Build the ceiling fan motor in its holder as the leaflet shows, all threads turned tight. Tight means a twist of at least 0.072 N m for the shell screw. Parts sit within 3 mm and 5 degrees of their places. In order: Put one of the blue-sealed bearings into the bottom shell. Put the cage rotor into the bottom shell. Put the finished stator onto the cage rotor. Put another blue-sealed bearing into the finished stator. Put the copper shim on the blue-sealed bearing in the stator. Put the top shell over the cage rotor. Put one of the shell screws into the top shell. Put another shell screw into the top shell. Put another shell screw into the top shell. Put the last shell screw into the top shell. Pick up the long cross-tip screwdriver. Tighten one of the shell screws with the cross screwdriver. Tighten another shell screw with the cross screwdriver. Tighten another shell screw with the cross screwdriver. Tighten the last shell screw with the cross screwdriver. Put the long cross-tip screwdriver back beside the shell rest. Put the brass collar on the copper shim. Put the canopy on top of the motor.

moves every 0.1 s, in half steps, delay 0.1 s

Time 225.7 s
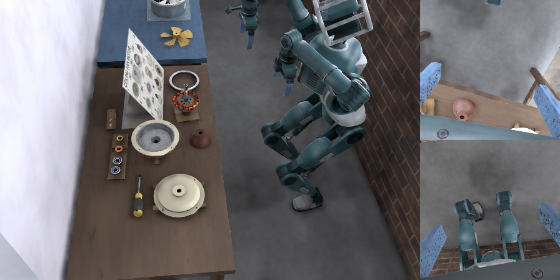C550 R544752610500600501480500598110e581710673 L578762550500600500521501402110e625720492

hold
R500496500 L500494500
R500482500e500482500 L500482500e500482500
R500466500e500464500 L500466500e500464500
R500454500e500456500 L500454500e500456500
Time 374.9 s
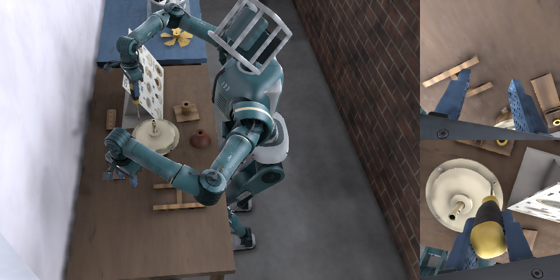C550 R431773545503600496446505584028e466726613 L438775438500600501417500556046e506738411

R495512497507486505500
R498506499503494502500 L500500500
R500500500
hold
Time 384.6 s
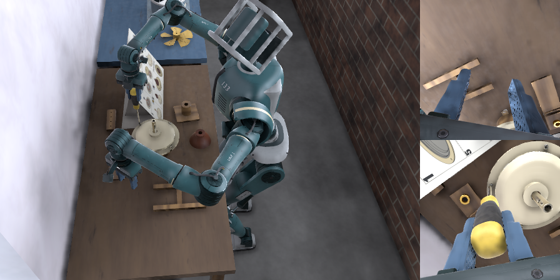C550 R430780544500600500592500461028e468720609 L438775437500600501417500556046e507739411

R500510503498614499500
R500510503500614500500
R500510503500616500500
R500510503498616499500e513474489
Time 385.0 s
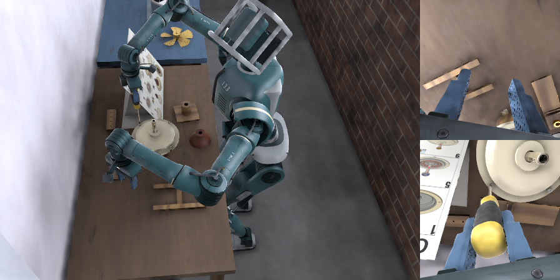C550 R430780545500600500531500405028e470714608 L438775437500600501417500556046e507739411

R502510501498614499500
R503510500500614500500
R503510500500614500500
R501510498498606499500
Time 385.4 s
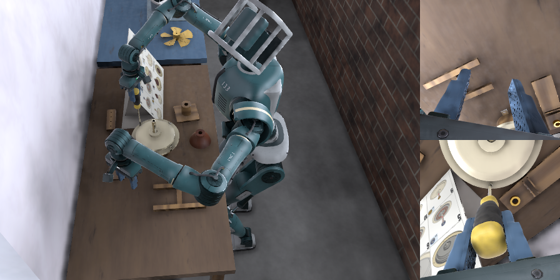C550 R431780546500600500447500415028e473709605 L438775437500600501417500556046e507739411

R500504500500562500500
R498496499500508500500
R498496499500450500500
R497496500499408502500e489516512
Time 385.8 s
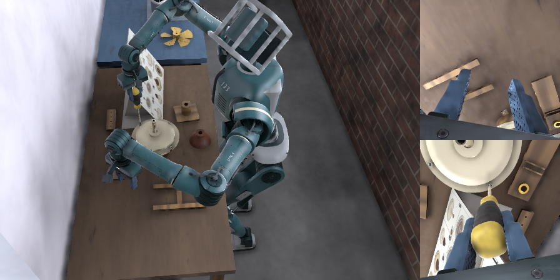C550 R431779545500600500425500434028e475706603 L438776437500600501417500556046e507739411

R496498499499392502500
R497498498502390501500
R497500498502388501500
R497500498500388500500
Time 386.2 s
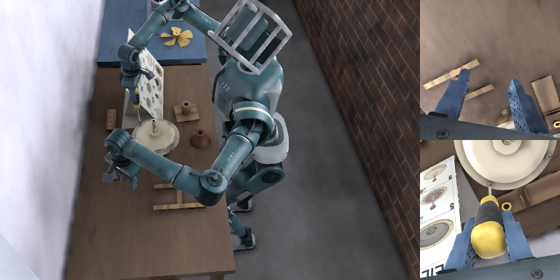C550 R430779545500600501498501400028e472710606 L438775437500600501417500556046e507739411

R500500497500388500500e490520507
R501500496500388500500
R501500496500388500500
R500500497500390500500
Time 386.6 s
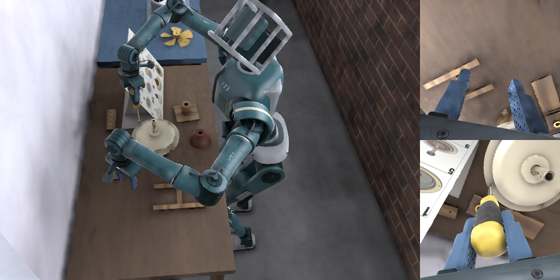C550 R430779544500600501567500425028e469716608 L438775437500600501417500556046e507739411

R502500497500390500500
R502500497500388500500e494516505
R502500497499388502500
R504500498500388500500
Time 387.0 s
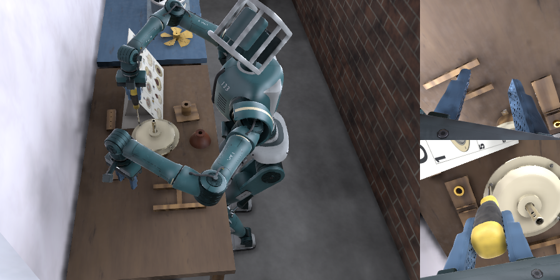C550 R430779544500600500600500501028e467721609 L438775437500600501417500556046e507739411

R506500499500388500500
R504500501500388500500e497514505
R504500501500388500500
R504500501502388501500
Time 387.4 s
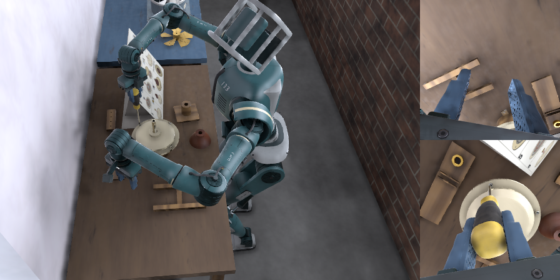C550 R431779544500600500556500583028e466725610 L438776437500600501417500556046e507739411

R503500502500388503500
R503500502500388500500
R503498502500388500500e498510503
R500500503500396500500
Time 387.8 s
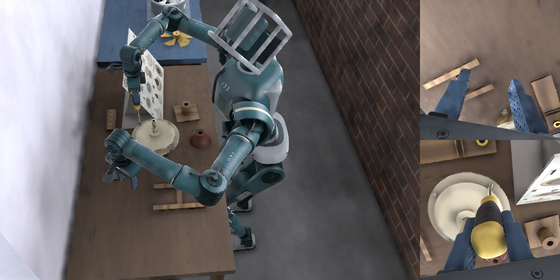C550 R432779544500600500474500597028e465729611 L438775437500600501417500556046e507739411

R500500503500436500500
R502500501500478500500
hold
hold
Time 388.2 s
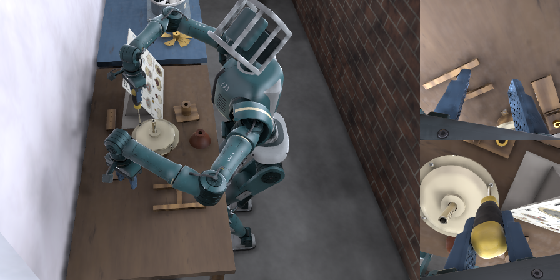C550 R432779544500600500439500579028e464730612 L438775437500600501417500556046e507739411

R498506499
R498512499500508500500
R498510499500548500500
R498510496500592500500
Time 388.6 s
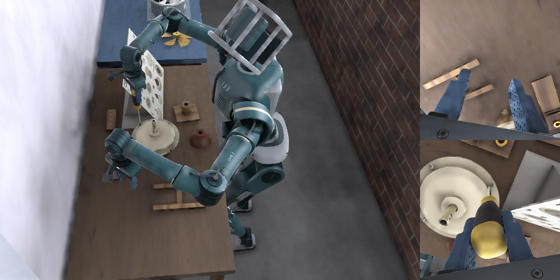C550 R432780544500600500441500580028e464730612 L438775437500600501417500556046e507739411

R495510497500610500500e503484495
R495510497500614500500
R494510498500616500500
R496510499498616499500
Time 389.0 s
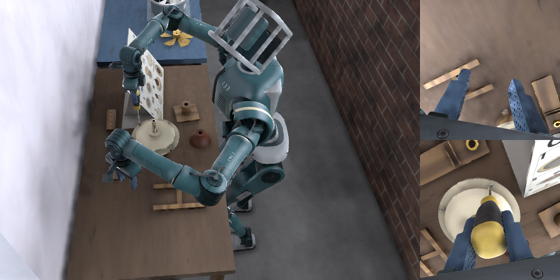C550 R432780543500600500523500597028e465727611 L438775437500600501417500556046e507739411

R494510501498614499500e503486495
R494510501500614500500e506482495
R496510499500614500500e505484493
R494510501500614500500e505486496
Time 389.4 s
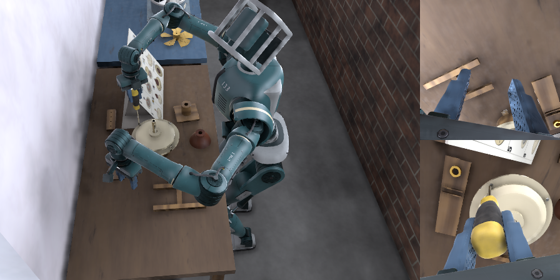C550 R431780543500600500589500545028e466724610 L438776437500600501417500556046e507739411

R496510502498616499500e505484496
R496510502498616499500e507484500
R498510503498614499500e507484497
R498510503498614499500e508482499
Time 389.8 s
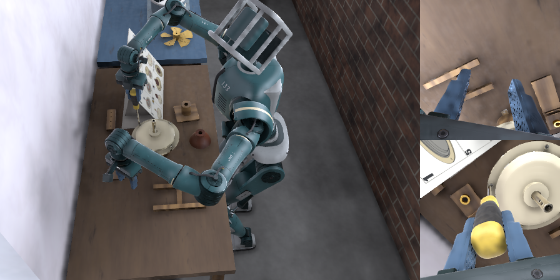C550 R430780544500600501596500471028e467720608 L438775437500600501417500556046e507739411

R499510502498616499500
R500510503500616500500
R502510501499614502500
R500510503499614502500
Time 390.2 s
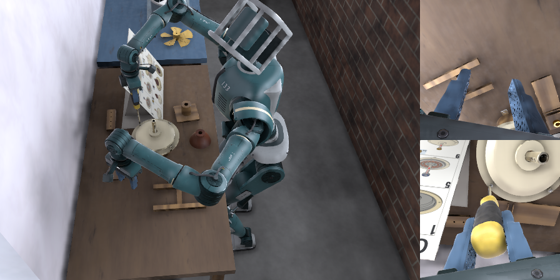C550 R430780545500600501530501405028e469715607 L438775437500600501417500556046e507739411

R500510500498614499500e513476489
R500510500498616499500
R503510500499616502500
R503510500499606502500
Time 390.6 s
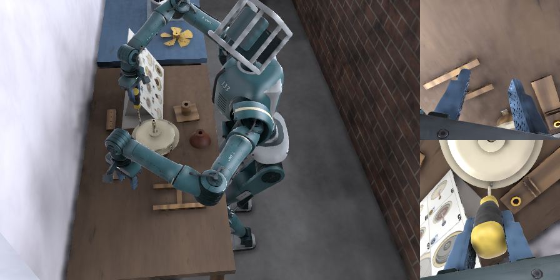C550 R431780546501600501447501415028e472710605 L438775437500600501417500556046e507739411

R500508500499564502500
R498506499
R498502499499500502500
R498500499
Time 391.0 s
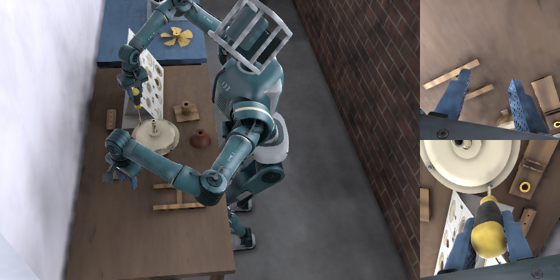C550 R431780546501600501419501442028e474706604 L438776437500600501417500556046e507739411

R498498499499496502500
R500496500500488500500
R499496502500450500500
R497498500502410501500
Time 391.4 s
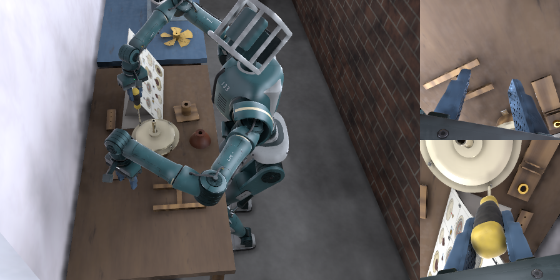C550 R431780545500600500425500433028e474707604 L438775437500600501417500556046e507739411

R496498499500392503500e489520512
R496500499500390500500
R497500498500388500500
R497500498500388500500
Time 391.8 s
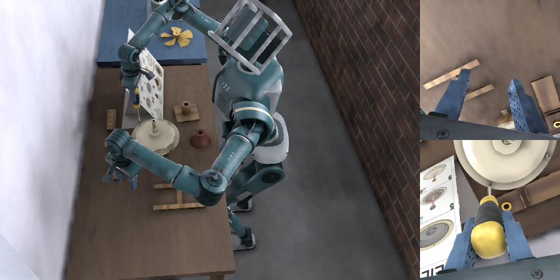C550 R430779545500600500497500400028e471711607 L438775437500600501417500556046e507739411

R500500497502388501500
R501500496500388503500e492516504
R501500496499388502500
R501500496500388500500
